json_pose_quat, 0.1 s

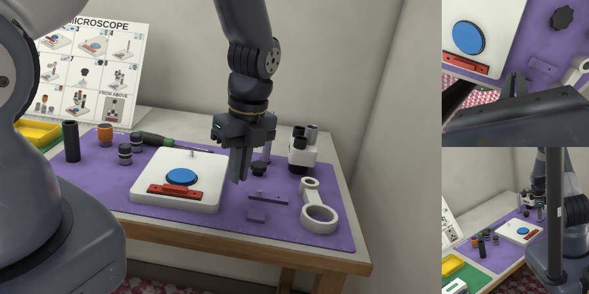R 463 -70 847, -1 0 -100, 90 -44 -1, 8. Base. Camera -58 -331 1177, 78 46 -43, 54 -84 9
{"arm": {"position": [0.463, -0.070, 0.847], "rotation": [0.002, -0.847, -0.531, 0.002], "gripper": 0.008}, "base": [0.000, 0.000, 0.000]}

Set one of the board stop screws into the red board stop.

{"arm": {"position": [0.435, -0.041, 0.843], "rotation": [0.002, -0.719, -0.695, -0.002], "gripper": 0.000}}
